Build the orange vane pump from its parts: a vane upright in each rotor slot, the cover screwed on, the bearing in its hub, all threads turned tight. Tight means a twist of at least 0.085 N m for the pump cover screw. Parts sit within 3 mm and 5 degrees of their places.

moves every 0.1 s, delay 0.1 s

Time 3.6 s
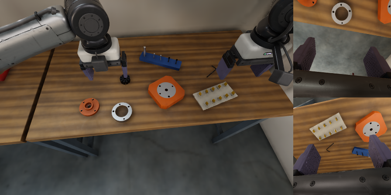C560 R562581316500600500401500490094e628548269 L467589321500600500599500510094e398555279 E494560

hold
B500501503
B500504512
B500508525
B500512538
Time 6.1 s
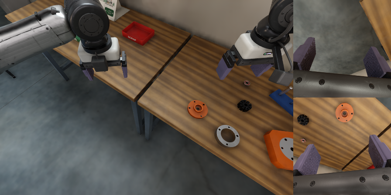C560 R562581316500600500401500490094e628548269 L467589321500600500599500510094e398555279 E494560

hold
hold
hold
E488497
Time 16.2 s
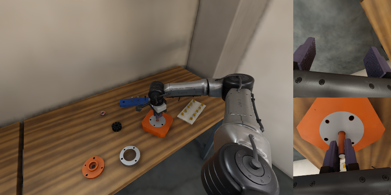C540 R513648384509599505452500588013e586584362 L406596234500600500526500597094e419561154 E425540

R500500500500501500509
hold
hold
hold
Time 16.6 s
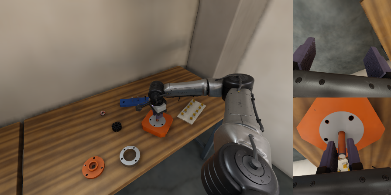C540 R513648384509599505453500588022e586584362 L406596234500600500526500597094e419561154 E425540

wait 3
R500485500e503504498
R499472499e505505497
R494473493500502500500
R487486485500505501500
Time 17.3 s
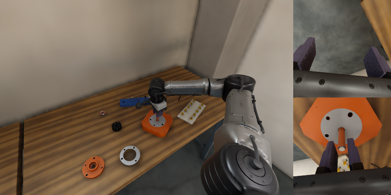C540 R513641384509599505453500588022e587585361 L406595234500600500526500597094e419561154 E425540

R477500473499510502500
R469511463499514502500
R464517458499516502500
R464519458499516503516
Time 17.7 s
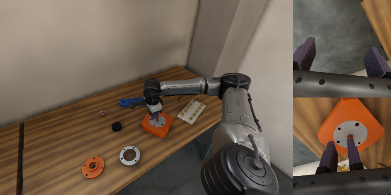C540 R503642372507600503467499594022e578583366 L406595234500600500526500597094e419561154 E425540

R465519458499516504500
R465519458499516504500
R464519458499515503500
R465518461499515503500
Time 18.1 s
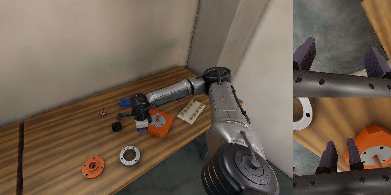C540 R488650355503600501489499599032e560581371 L406595234500600500526500597094e419561154 E425540

R473514468499512503500
R482510477500508502500
R491505488500504501500e483497502
hold
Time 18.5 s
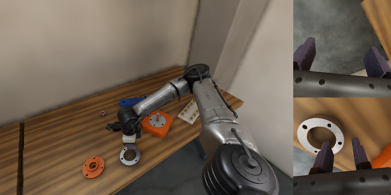C540 R478655342501600500504500600038e547580373 L406595234500600500526500597094e419561154 E425540

R499500501
hold
hold
hold
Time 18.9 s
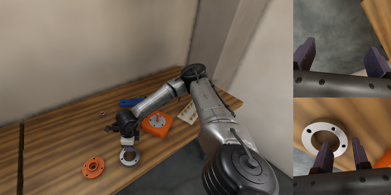C540 R478656342500600500505500600038e547580373 L406596234500600500526500597094e419562154 E425540

R500509500
R500518501500501500500
R500525500
R500524500
